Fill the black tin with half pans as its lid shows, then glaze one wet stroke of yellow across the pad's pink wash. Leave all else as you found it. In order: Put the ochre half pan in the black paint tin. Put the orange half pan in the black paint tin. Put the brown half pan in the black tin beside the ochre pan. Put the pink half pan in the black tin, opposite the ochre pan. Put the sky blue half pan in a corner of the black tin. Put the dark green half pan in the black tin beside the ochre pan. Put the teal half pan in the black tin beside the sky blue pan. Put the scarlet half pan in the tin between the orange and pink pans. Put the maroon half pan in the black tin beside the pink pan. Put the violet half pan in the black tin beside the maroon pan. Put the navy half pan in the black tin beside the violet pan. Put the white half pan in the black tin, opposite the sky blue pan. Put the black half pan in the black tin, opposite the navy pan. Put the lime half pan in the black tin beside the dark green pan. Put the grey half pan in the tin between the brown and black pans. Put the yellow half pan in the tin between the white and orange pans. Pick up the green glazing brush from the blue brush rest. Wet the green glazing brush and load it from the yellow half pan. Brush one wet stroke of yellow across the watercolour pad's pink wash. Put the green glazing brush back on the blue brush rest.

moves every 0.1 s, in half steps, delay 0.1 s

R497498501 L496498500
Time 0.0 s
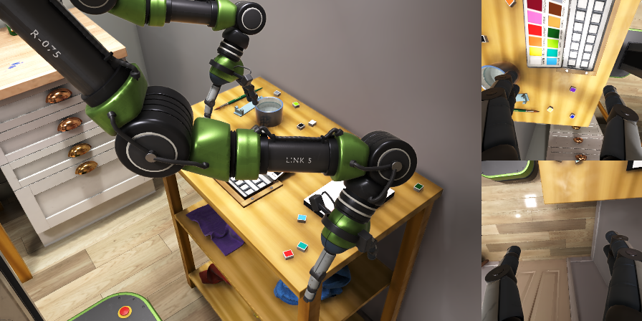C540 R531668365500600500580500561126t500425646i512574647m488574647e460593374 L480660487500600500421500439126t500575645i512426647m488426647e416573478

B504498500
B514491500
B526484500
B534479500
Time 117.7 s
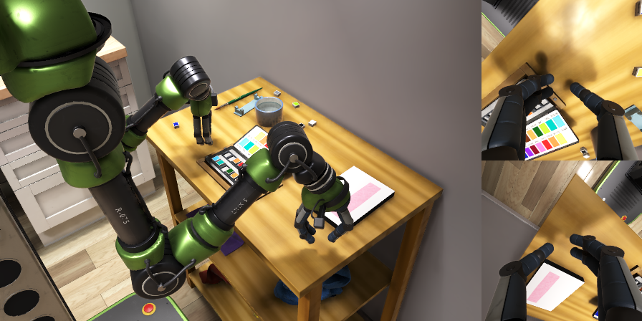C540 R528679395500600500402500521024t500479645i512521647m488520647e445675377 L458684495501600500504500600025t500522646i512480646m488480647e384674465

L408504596502464501500
L416502589502464501500
L427502577501468503500
L445502557501474503500
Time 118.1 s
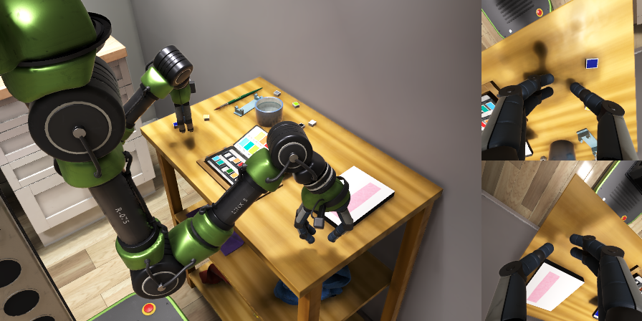C540 R528679395500600500402500521024t500479645i512521647m488520647e445675377 L443685512501600500483500598025t500522646i512480646m488480647e378675466

L461506540502480501500
L477508522502488501500
L488510510
L495508502
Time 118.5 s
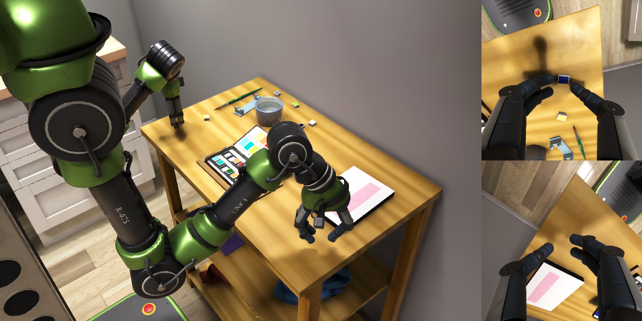C540 R528679395500600500402500521024t500479645i512521647m488520647e445675377 L437686519500600500472500596025t500522646i512480646m488480647e376675466

L498506499
hold
hold
hold
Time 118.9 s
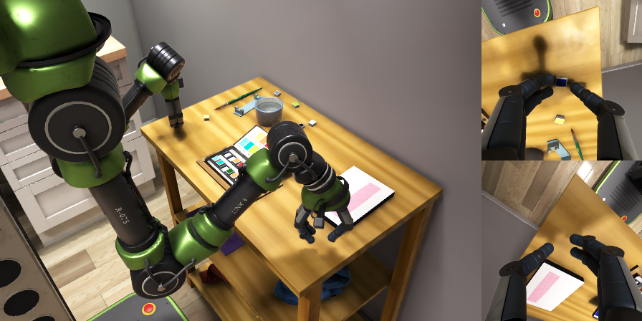C540 R528679395500600500402500521024t500479645i512521647m488520647e445675377 L437687519500600500472500596025t500522646i512480646m488480647e376675466

hold
L498500499
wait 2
L498508499
L498514499
L498518499
L498516499t500496500i500503500m500504500
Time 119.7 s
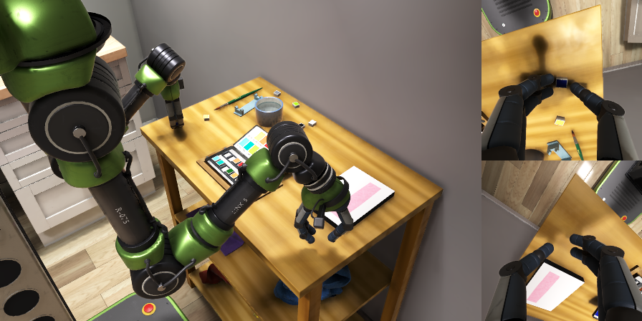C540 R528679395500600500402500521024t500479645i512521647m488520647e445675377 L437689519500600500472500596025t500522646i512480646m488480647e375675466

L498512499t500495500i500504500m500505500
Lt500495500i500504500m500505500
Lt500495500i500504500m500504500
Lt500499500i500499500m500501500
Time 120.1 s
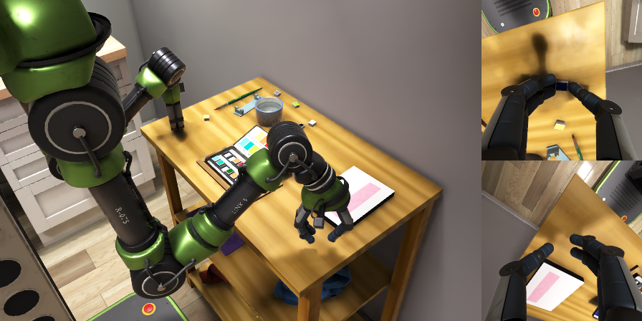C540 R528679395500600500402500521024t500479645i512521647m488520647e445675377 L437691519500600501472499596018t500518646i512483646m488484647e374675465

Lt500496498i500502499m500503499
Lt500495498
Li500503499m500504498
Lm500503499
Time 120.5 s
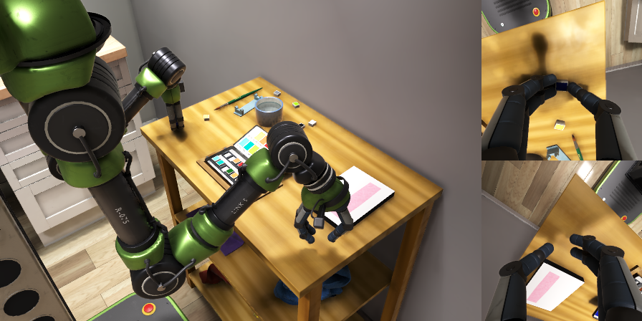C540 R528679395500600500402500521024t500479645i512521647m488520647e445675377 L437691519500600501472499596015t500517645i512484646m488485646e374675465

L498494499
L499486497
L503478495500502500500
L507474490500506500500
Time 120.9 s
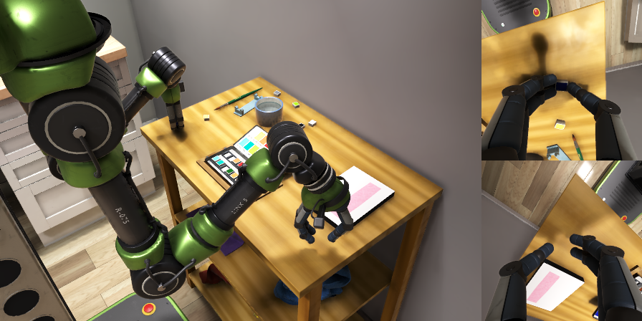C540 R528679395500600500402500521024t500479645i512521647m488520647e445675377 L437690518500600500472500596015t500516645i512484646m488485646e375675466

L519476476500512500500
L535482460500520500500
L552488440498530499500
L565490424498540499500
